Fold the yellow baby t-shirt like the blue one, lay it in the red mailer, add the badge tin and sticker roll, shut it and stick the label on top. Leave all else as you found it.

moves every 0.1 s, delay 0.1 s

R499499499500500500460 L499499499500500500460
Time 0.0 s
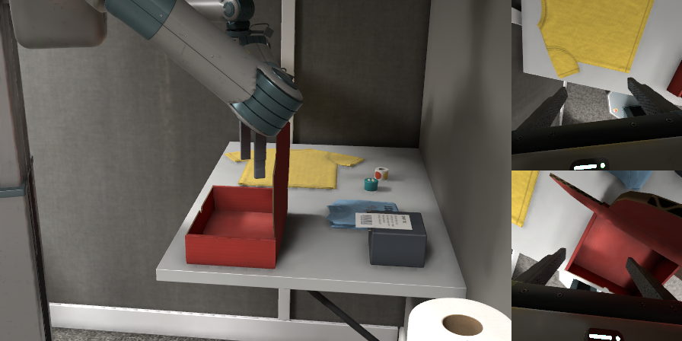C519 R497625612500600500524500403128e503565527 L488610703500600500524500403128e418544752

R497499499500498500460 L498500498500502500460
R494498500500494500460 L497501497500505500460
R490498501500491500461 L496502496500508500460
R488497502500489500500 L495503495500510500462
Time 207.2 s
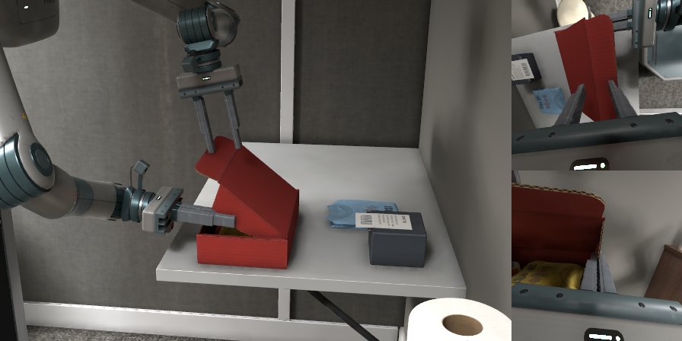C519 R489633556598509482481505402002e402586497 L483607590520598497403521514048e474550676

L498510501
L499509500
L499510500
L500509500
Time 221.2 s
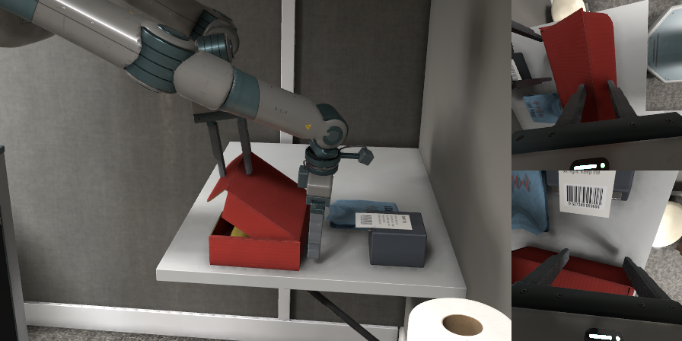C519 R531649567498597523484523404114e458546528 L489621589516599498402516513047e471554675

R492499500
R492499500
R491499501
R491499502
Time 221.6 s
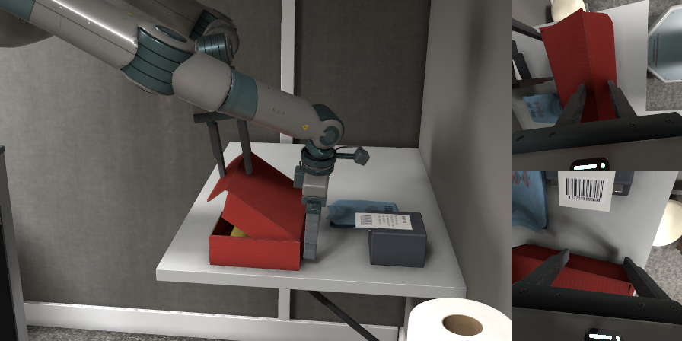C519 R529649567498597523484523404114e457546525 L489621589516599498402516513047e471554675

R491499501
R492499501e500498497
R491499502
R490499502
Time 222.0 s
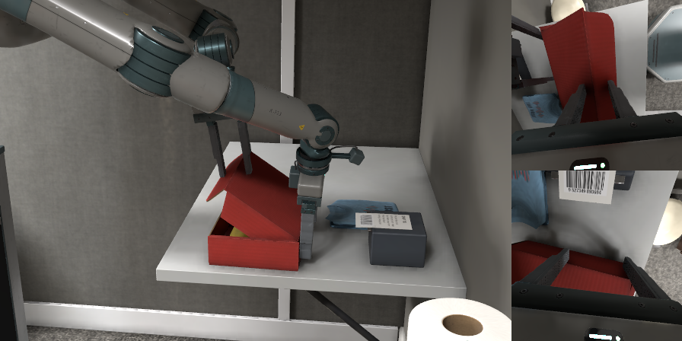C519 R527649567499597523484523404114e456546521 L489621589516599498402516513047e471554675

R490500502
R490500502
R490501502
R490501502
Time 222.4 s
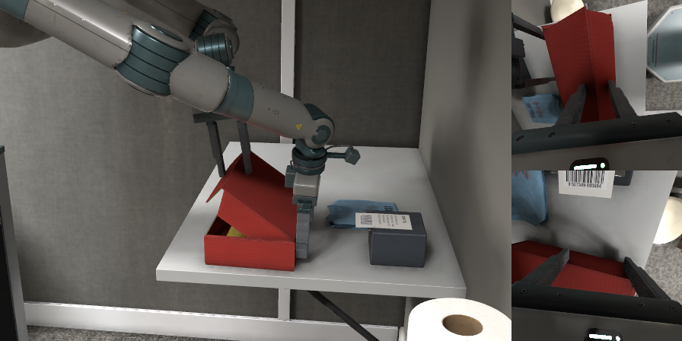C519 R525649567499597523484523404114e456545519 L488621589516599498402516513047e471554675

hold
hold
hold
hold
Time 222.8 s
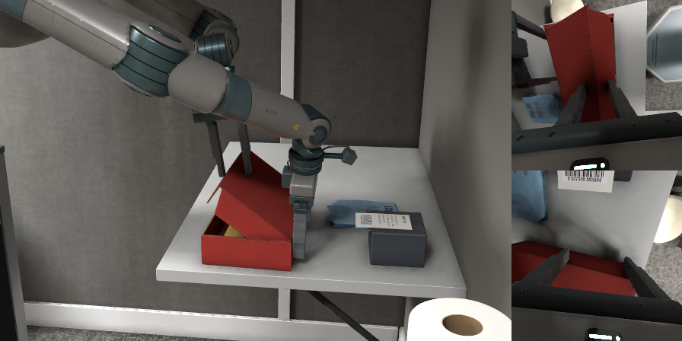C519 R524649568499597523483523404114e455545517 L488621589516599497402516514047e471554675

hold
L501501500
R495500501 L500502501500500498500
R494500501 L499503501500500496500
L498504501
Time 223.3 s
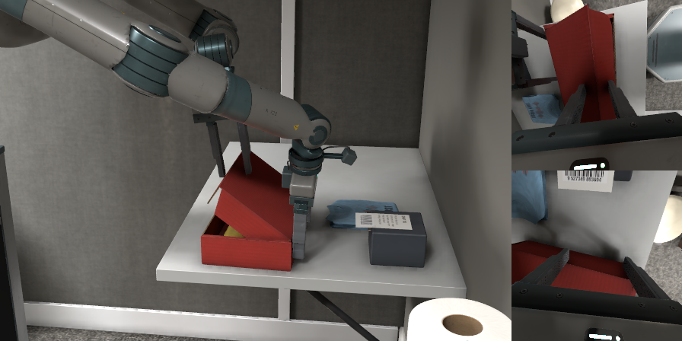C519 R524649568499597523483523404114e455545517 L488621589516599497402516514047e471554675

R494499501 L498505501499500495500
R494499502 L498505501499500495500
R494500502 L498506501499499494500
R494500502 L498506501500499494500
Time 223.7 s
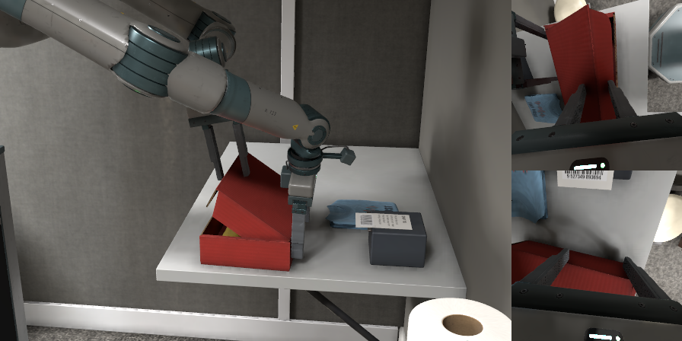C519 R523649568499597523483523404114e455545516 L487623589521598496403522514047e470556676

R494500501 L498506500500500494500
R493500501 L498506500499500495500
L498506500499500495500
R494500502 L499506501499499495500
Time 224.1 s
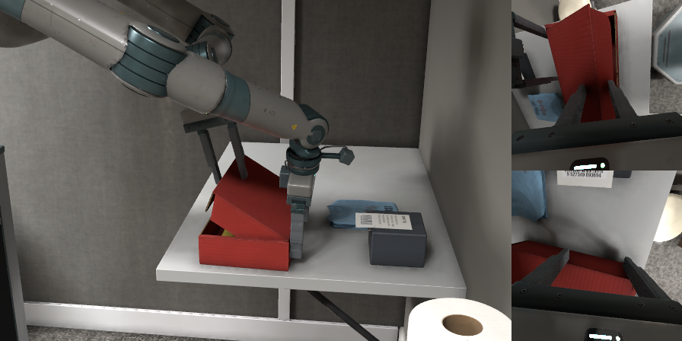C519 R522649568499597523483523404114e455545516 L486624589526596496404526513047e469558676

R494500502 L499506501500499494500
R493500502 L499505501499500494500
L499505501499500495500
L500504501499500496500
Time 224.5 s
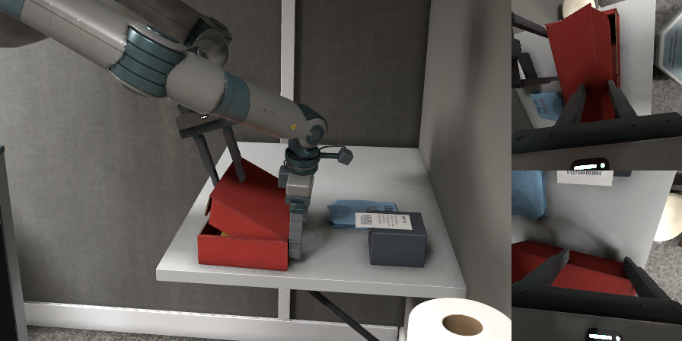C519 R522649568499597523483523404114e455545515 L485626589531595495406531513047e468560677

R494500502 L500504501500499496500
L501503501
hold
hold
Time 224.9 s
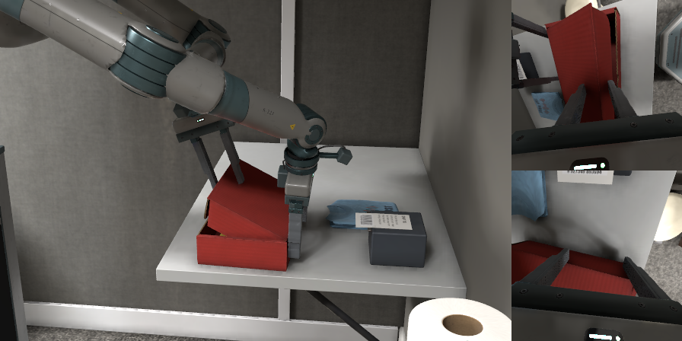C519 R522649568500597523483523404114e455545515 L485627589534594495407534513047e467561677

hold
L502501501500500498500
L501502501500500497500
L501503501
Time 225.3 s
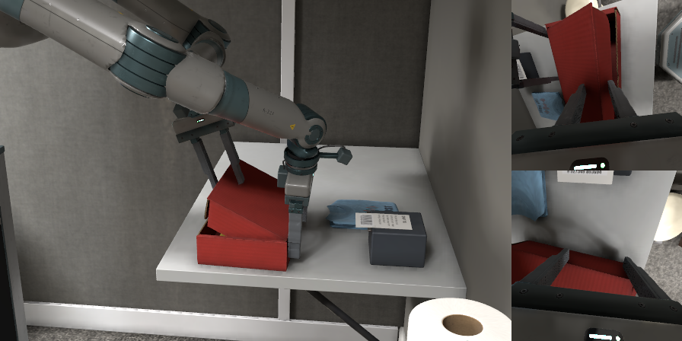C519 R522649568500597523483523404114e455545515 L485628589534594495407534513047e467561677

L500503501500499496500
L500504501499499495500
L500505501499500495500
L500505501499500495500
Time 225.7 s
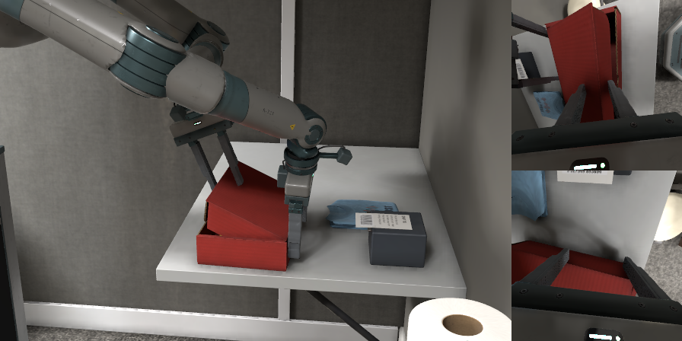C519 R521649568499597523483523404114e455545515 L484629589537593494408538512047e466562677

L500505501500500494500
L500506501500499494500
L500506501500499494500
L500506501499500494500
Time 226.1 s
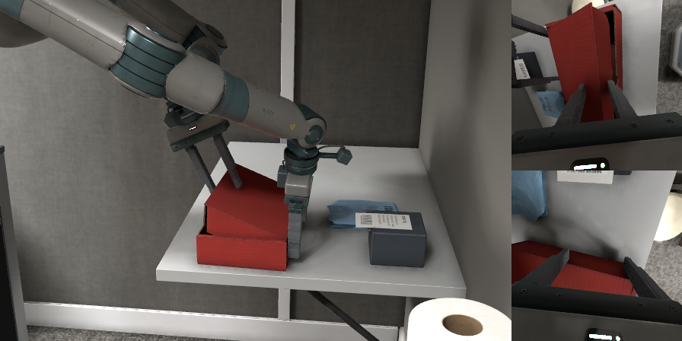C519 R521649568499597523483523404114e455545515 L484631589542590494410543512047e464564678

L501506500499500494500
L501506500499500494500
L501505500499499494500
L501505501499499495500
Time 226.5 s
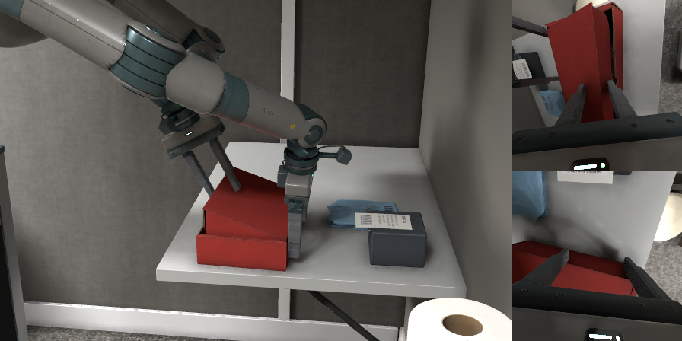C519 R521649568499597523483523404114e455545515 L483633589547588493413548512047e463566678

L501505501500499495500
L501504500500500496500
L501504500500500496500
hold
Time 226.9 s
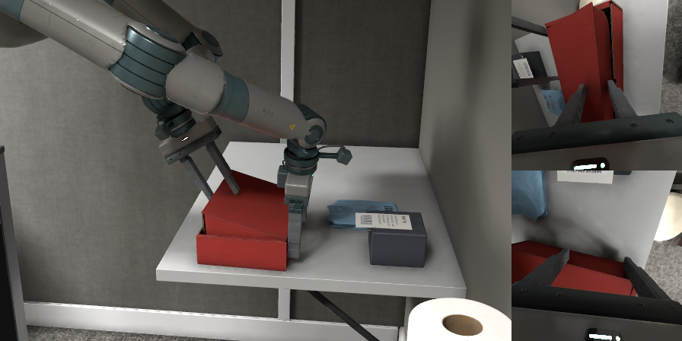C519 R521649568499597523483523404114e455545515 L483635589551586493415551512047e461568678

hold
hold
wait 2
L502499501500499501500
L502499501500499503500
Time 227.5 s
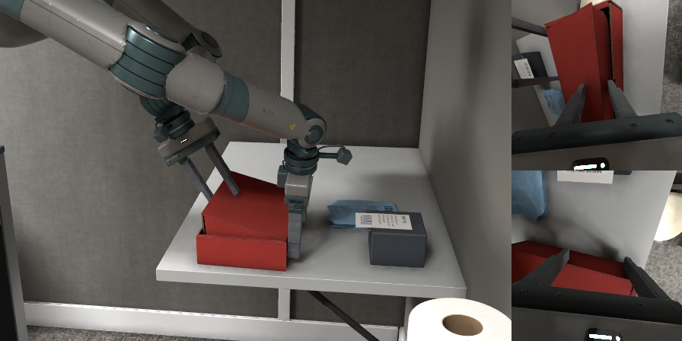C519 R521649568499597523483523404114e455545515 L483635589552585492416552512047e461568678

L501499500501500504500
L501499500501500505500
L501499500501500506500
L501499500501500507500
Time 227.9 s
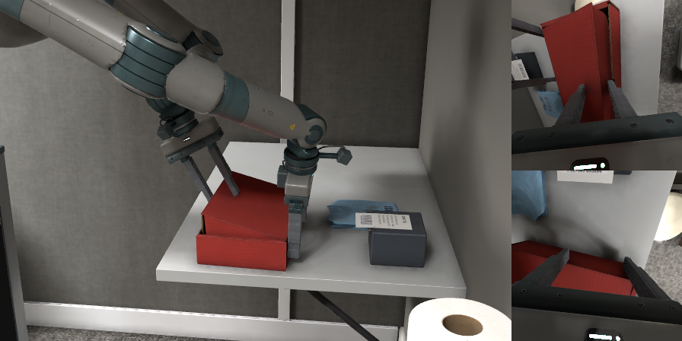C519 R521649568499597523483523404114e455545515 L483636590546588494412547513048e462568678

L501500500501500507500
L501501500501499509500
L500502500501499510500
L500502500501499511500e507491498
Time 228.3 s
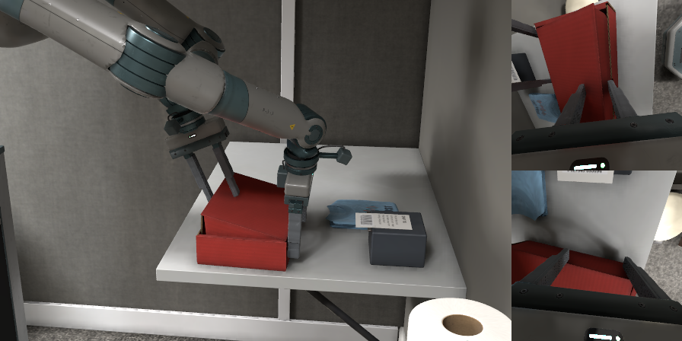C519 R521649568499597523483523404114e455545515 L482635590537593495408537513048e463566677

L500503501501500511508
L500503501501500511500
L500504501501500511500
L498503500501500510500
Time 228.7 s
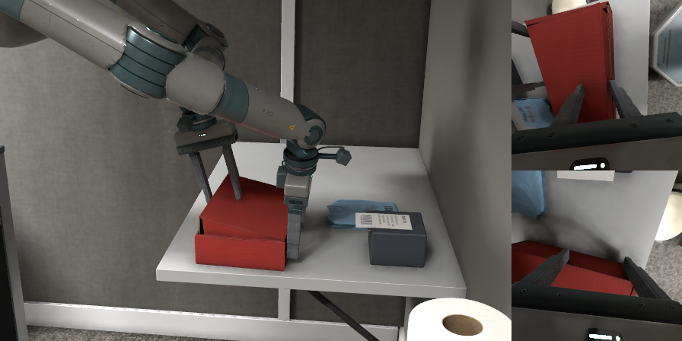C519 R521649568499597523483523404114e455545515 L482637590524597497404524514056e465563677

L498504500501500510500
L497505500501500509500
L498505500501500508500
L498505500501500506500
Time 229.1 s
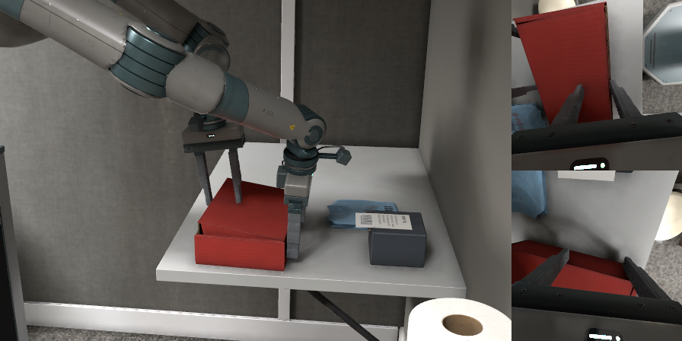C519 R521649568498597523484523404114e455545515 L482638590513599498402513514056e466562675

L498505500500500504500
L499506500500500503500
L499506500500500503500
L499505500
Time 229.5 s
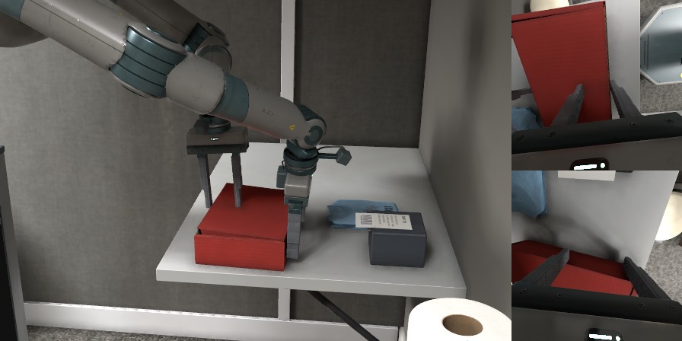C519 R521649568498597523484523404114e455545515 L482640590507600499401507514055e466562675

L499505501501500502500
hold
hold
hold
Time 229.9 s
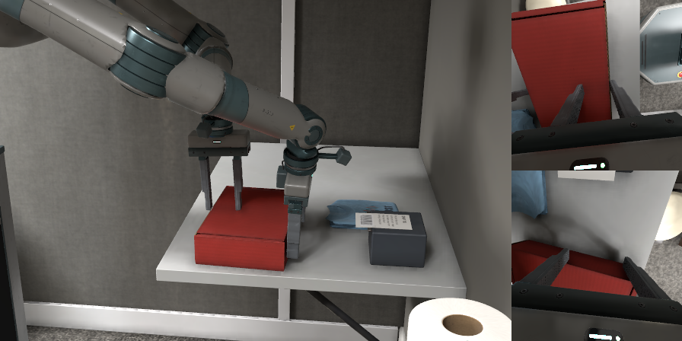C519 R521649568498597523484523404114e455545515 L482641590505600500401505514055e466563674

hold
L498502501
L498503501
L498504501
L497505501500500500500
L497506501
R499499500500500500500 L499499500
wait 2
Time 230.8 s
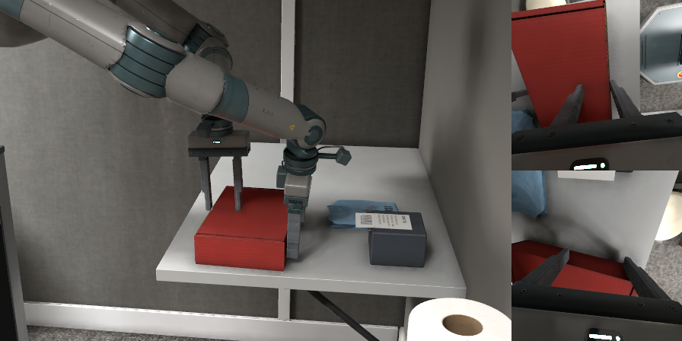C519 R521649568498597523484523404114e455545515 L482641590505600499401505514056e466563674

hold
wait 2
R501494499501500499500 L499497501
R503489498503500499500 L499495501
R504485497504500499500 L499492501500500501500
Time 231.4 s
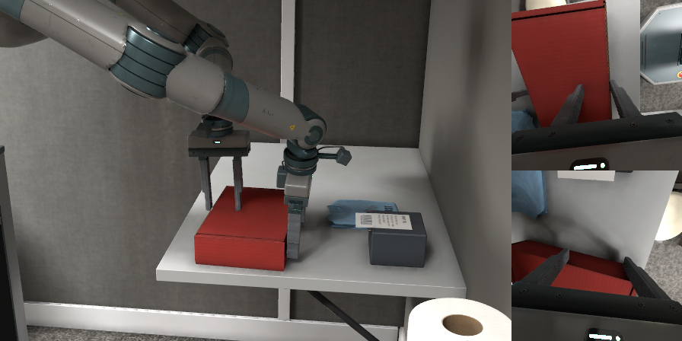C519 R521648568499597524484523404114e454545514 L482641590505600500401505514056e466563674

R504484496505500499500 L498491501
R505482496505500499500 L498490501
R505481495506500499500 L498489501
R505480495506500499500 L497488502500500501500
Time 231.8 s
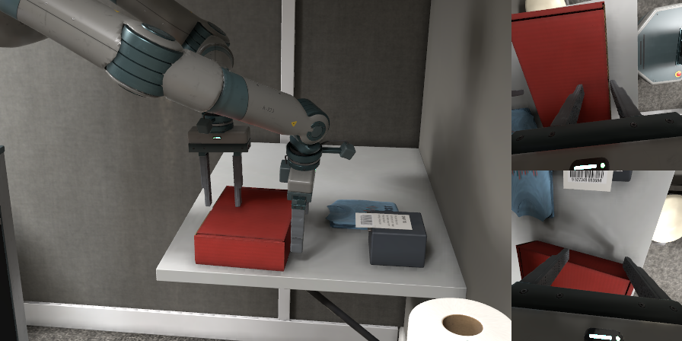C519 R523644567500596529484528405114e454544511 L481639590504600500401504514056e466562674

R504479495507500499500 L497488503
R504479495507500499500 L496487503500500502500
R503479494508500499500 L496487503500500501496
R502479494508500498500 L496486503500500501500
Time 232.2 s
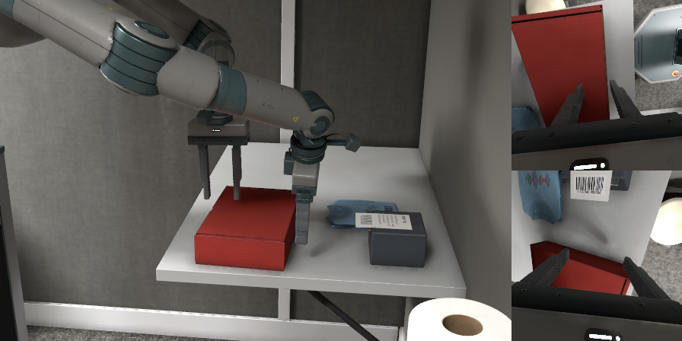C519 R525636564501593537485537408114e452542504 L480634591503600499401503514056e468560675

R501481494508501498496 L495486504500501501496
R500482495510501498500 L495485504
R499484495511500498496 L495485505500500501496
R498485495514500498500e489507488 L494484506
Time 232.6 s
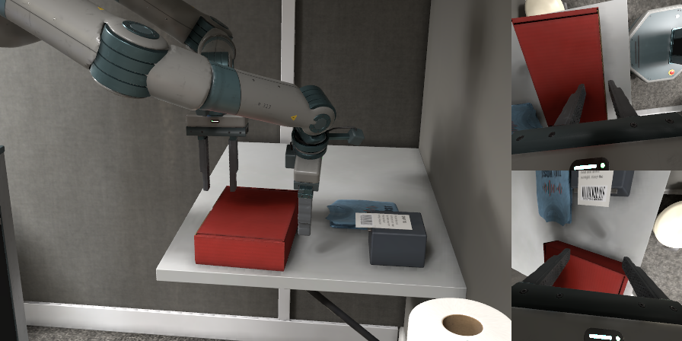C519 R526630562503589546485545412110e449542500 L479630592502600499401502514049e468559677

R496485495516500497496e486510486 L493484508500500500496
R495485496518501497500e484515487 L492483509500500500500
R493485496518501497496e483517488 L491483509500500500496
R492485496518500496500e482518490 L490483510
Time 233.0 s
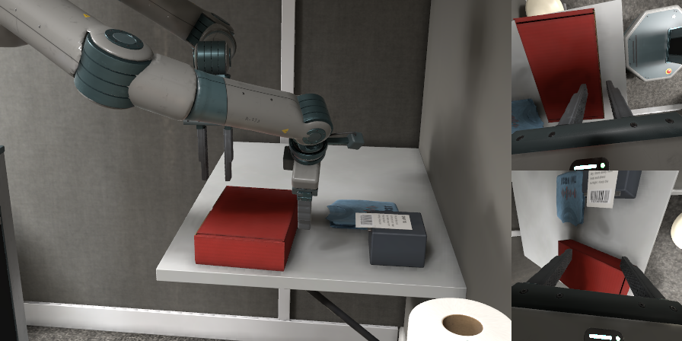C519 R525625560506579561486561422103e444545493 L477625594502600499401502514041e469557679

R490485495518500496496e482518491 L490484511501500501496
R488486496519500496500e482519493 L490484512
R487486496518501497496 L489484512500500501497
R486486496518501497500 L488483513
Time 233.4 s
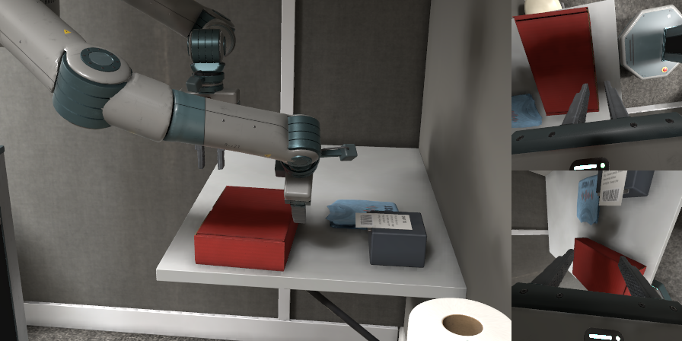C519 R522620559509561579490579440091e435552488 L474618598501600500401501514030e470554684

R485487496518501497496 L488484514500500500500
R484488496517500497500 L488484515
R483488496517500497496 L488485514
R483489496516500497500 L487486514
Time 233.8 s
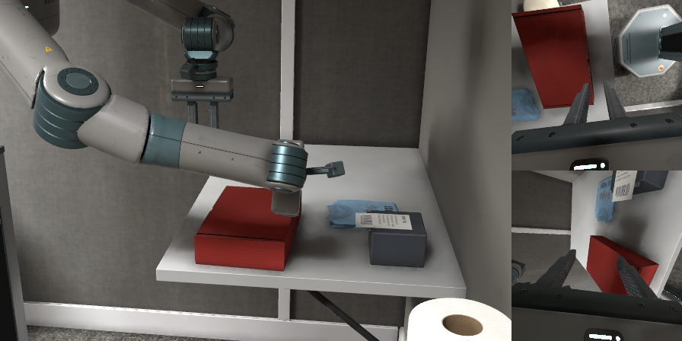C519 R517616557512545589492589456087e429557486 L470613602501600499401501514030e470553687

R482490496516501497496 L487486514
R482491497515500497500 L487487514
R481491497514500497496 L488487514
R482492497513500497500 L488488514
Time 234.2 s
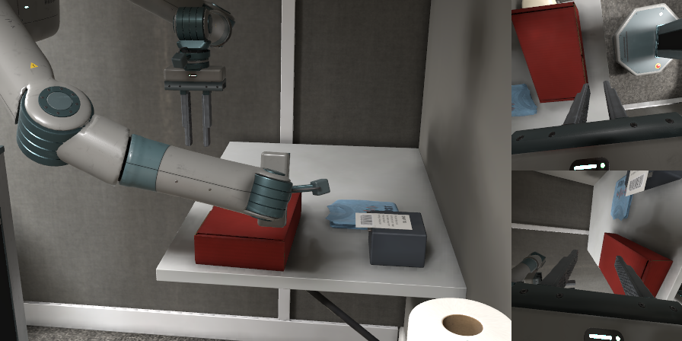C519 R512613555513527595495596474079e423564485 L466608606501600499401501514030e470552691

R482493497512501498496 L489488513500500501500e504487510
R482494497511500498500 L489489512e506483510
R483495497511500498496e489516509 L490490511e507481509
R485495497510500498500e491517511 L490491511
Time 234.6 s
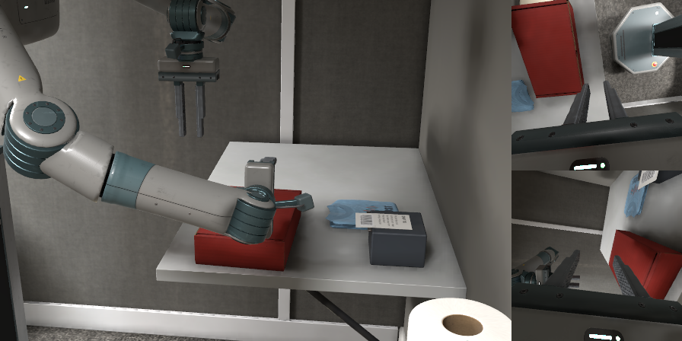C519 R505611554514511598498599489071e417569486 L463604611501600499401501514030e470548695

R486497498509500499496e491515512 L492492509
R490497499 L494495507
R494498501503500499496
hold
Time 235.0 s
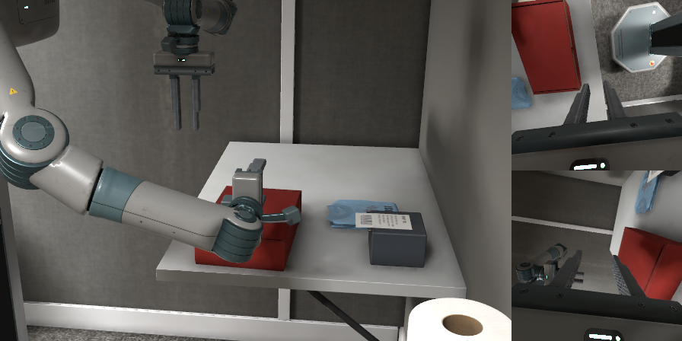C519 R501610553515501599500600499063e413574488 L460602614500600500401500514030e471545698

R499499501500500500496
hold
R499499501500500500496
hold
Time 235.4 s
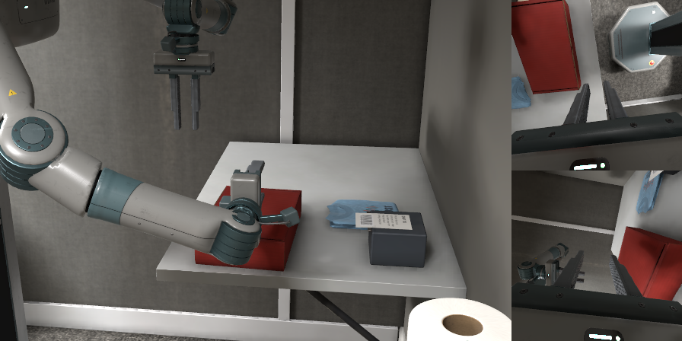C519 R501610553515500599500600500051e413574488 L460602614500600500401500514030e471545698

R499499501500500500496
hold
R499498500499500500496
hold
